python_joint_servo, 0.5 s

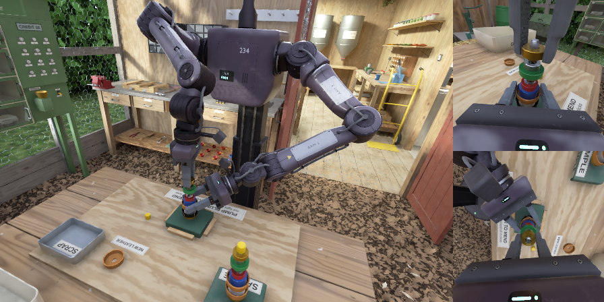R joints 109 -8 -125 72 -59 29 63, 515 56 175, 0 0 -100, 94 34 0, 29. L joints 39 53 -88 103 15 -6 54, 518 54 89, 67 -66 -35, -70 -71 1, 48. Torso joints 832. Base. Camera 948 387 540, -80 -40 -45, -47 88 5
right.servo_j([1.910, -0.140, -2.188, 1.258, -1.025, 0.511, 1.094])
right.gripper.move(0.029)
left.servo_j([0.682, 0.922, -1.529, 1.799, 0.267, -0.111, 0.943])
left.gripper.move(0.048)
torso.move(0.832)
base.move(0.000, 0.000, 0.000)

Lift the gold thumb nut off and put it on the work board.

right.servo_j([1.939, -0.139, -2.212, 1.289, -0.984, 0.529, 0.028])
right.gripper.move(0.020)
left.servo_j([0.680, 0.923, -1.530, 1.801, 0.271, -0.111, 0.940])
left.gripper.move(0.041)
torso.move(0.833)
